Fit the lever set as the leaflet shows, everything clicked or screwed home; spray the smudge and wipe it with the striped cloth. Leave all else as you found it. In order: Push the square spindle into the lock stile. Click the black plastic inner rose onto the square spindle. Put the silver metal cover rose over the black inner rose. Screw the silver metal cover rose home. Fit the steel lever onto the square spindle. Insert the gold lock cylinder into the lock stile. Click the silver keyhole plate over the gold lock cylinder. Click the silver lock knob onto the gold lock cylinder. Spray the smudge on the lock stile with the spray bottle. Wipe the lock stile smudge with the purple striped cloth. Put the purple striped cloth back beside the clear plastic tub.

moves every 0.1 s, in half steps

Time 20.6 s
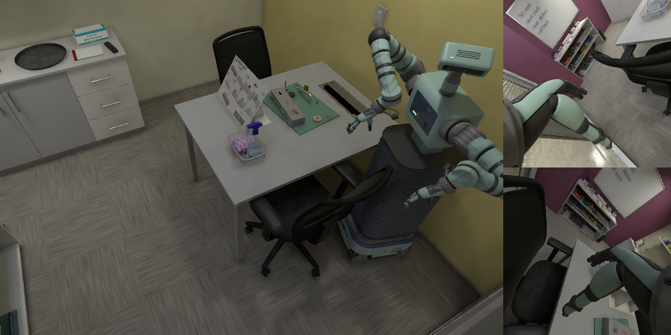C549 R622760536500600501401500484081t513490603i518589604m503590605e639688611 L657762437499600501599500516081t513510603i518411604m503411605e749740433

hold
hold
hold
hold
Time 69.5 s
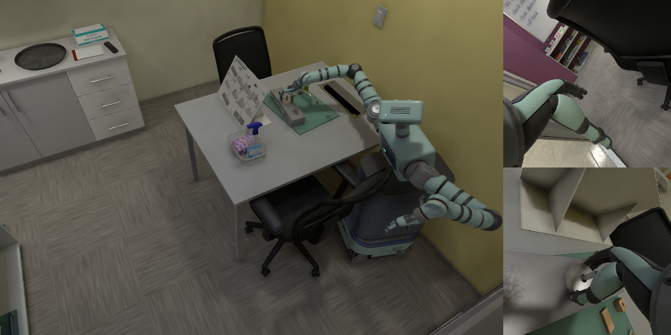C549 R558838690501600499411501546049t513508604i520570605m505570605e652781686 L656815439500600500599500516081t513510603i518411604m503411605e748797441

R500496500501602502500e453508484
R500496500502604499500
R500496500502606499500
R500496500502604499500e419510458
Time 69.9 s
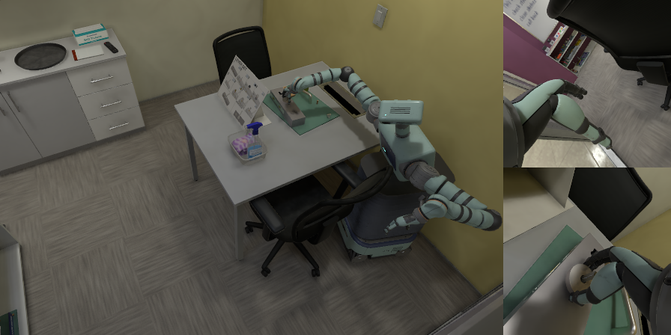C549 R557838690500600499462501593049t512507605i520569605m505569605e640783682 L656815439500600500599500516081t513510603i518411604m503411605e748797441

R502496499502604499500
R502496499502596499500
R501496497501578497500t503520498i499492500m500491498
R501496497501552497500
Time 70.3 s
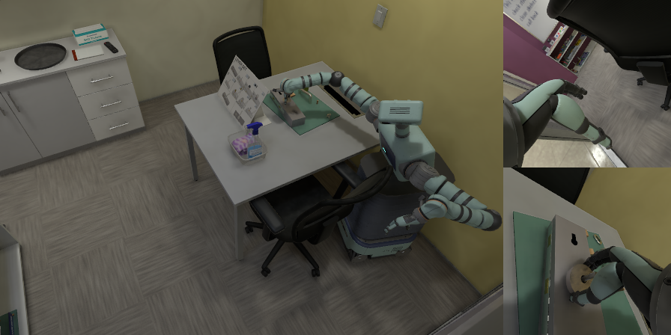C549 R557838691500600500531500595049t512507605i520569605m505570605e625784672 L656815439500600500599500516081t513510603i518411604m503411605e748798441

hold
R502496499500504500500
Rt505519498i499491499m500489498
hold
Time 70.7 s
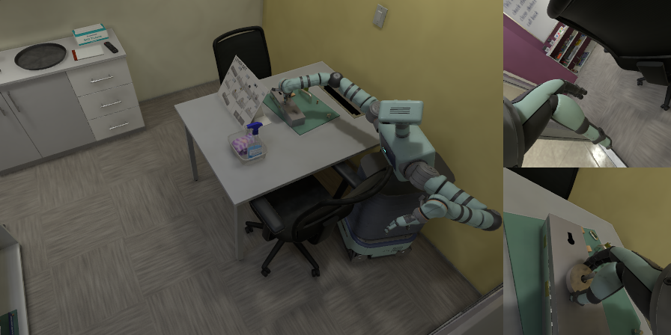C549 R557838690499600501540500591049t512508605i520569606m505570605e623785670 L656815439500600500599500516081t513510603i518411604m503411605e748798441

R502496499499500498500t502510499i499496499m500494499
R502494499t499500500i501500500m500500501
Rt499499500i500501500m500501500
R502492499t500499500i500502500m500502500
